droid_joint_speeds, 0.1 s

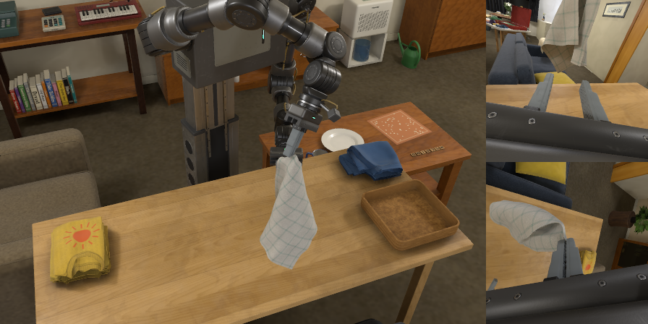R joints 123 -15 -136 83 -80 26 153, 571 -141 1250, 19 -58 -79, 21 -76 61, 2. L joints -17 5 -31 105 -5 1 -5, 413 -11 989, 81 -58 -2, -58 -81 0, 41. Torso joints 921. Base. Camera 1330 -777 2037, -64 42 -64, 54 84 0

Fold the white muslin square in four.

[-0.07, -0.02, -0.05, -0.30, -0.16, 0.29, -0.01, 1.00, 0.06, 0.03, -0.04, -0.17, -0.05, 0.26, -0.05, 0.63, 0.000, 0.000, 0.000, 0.00]
